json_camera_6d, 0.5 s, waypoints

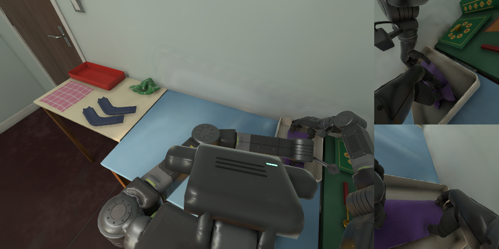R 533 53 850, 3 64 77, -43 -68 59, 56, tips 14 12 124, 21 82 124, 5 84 124, -12 77 122, -27 79 109. L 461 154 755, 8 65 76, -69 58 -42, 4, tips 11 -33 125, 23 -50 125, 4 -54 127, -13 -49 123, -27 -49 109. Base. Camera 725, -5 -67 -74
{"right": {"position": [0.533, 0.053, 0.850], "rotation": [-0.901, 0.353, -0.254, -0.433, -0.683, 0.587], "gripper": 0.056, "thumb": [0.014, 0.012, 0.124], "index": [0.021, 0.082, 0.124], "middle": [0.005, 0.084, 0.124], "ring": [-0.012, 0.077, 0.122], "little": [-0.027, 0.079, 0.109]}, "left": {"position": [0.461, 0.154, 0.755], "rotation": [0.715, 0.494, -0.494, -0.695, 0.582, -0.422], "gripper": 0.004, "thumb": [0.011, -0.033, 0.125], "index": [0.023, -0.050, 0.125], "middle": [0.004, -0.054, 0.127], "ring": [-0.013, -0.049, 0.123], "little": [-0.027, -0.049, 0.109]}, "base": [0.000, 0.000, 0.000]}

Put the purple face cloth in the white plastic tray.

{"right": {"position": [0.534, 0.051, 0.852], "rotation": [-0.900, 0.353, -0.253, -0.434, -0.683, 0.587], "gripper": 0.017, "thumb": [0.016, 0.038, 0.121], "index": [0.021, 0.068, 0.124], "middle": [0.004, 0.073, 0.124], "ring": [-0.012, 0.072, 0.122], "little": [-0.027, 0.073, 0.109]}, "left": {"position": [0.461, 0.155, 0.756], "rotation": [0.716, 0.494, -0.494, -0.694, 0.583, -0.423], "gripper": 0.000, "thumb": [0.018, -0.060, 0.115], "index": [0.020, -0.038, 0.120], "middle": [0.004, -0.044, 0.122], "ring": [-0.013, -0.047, 0.122], "little": [-0.027, -0.049, 0.109]}, "base": [0.000, 0.000, 0.000]}
